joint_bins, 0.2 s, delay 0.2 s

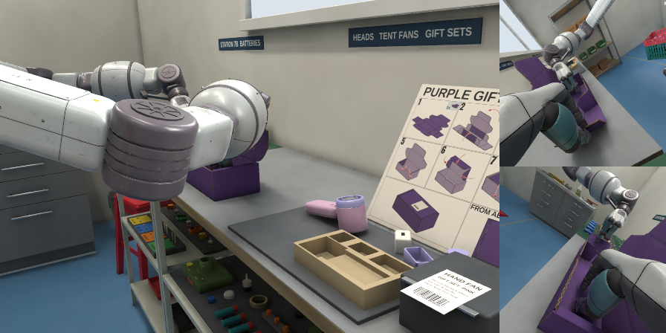R joints 96 38 -73 91 101 -60 -48, 741 -34 26, 0 10 -100, 2 100 10, 8, tips 21 38 153, 23 79 155, 8 55 93. L joints 95 52 -68 87 118 -69 -68, 743 214 66, 0 -18 -98, 2 98 -18, 0, tips 22 -41 152, 26 -59 153, 9 -54 81. Torso joints 392. Base. Camera 283 -1086 368, 44 86 -26, 88 -47 -6

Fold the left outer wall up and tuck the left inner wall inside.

128 128 128 128 128 128 128 27 128 128 128 128 128 128 128 128 128 137 123 119 135 108 127 147 0 127 133 130 126 123 131 128 128 128 128 128 128 128
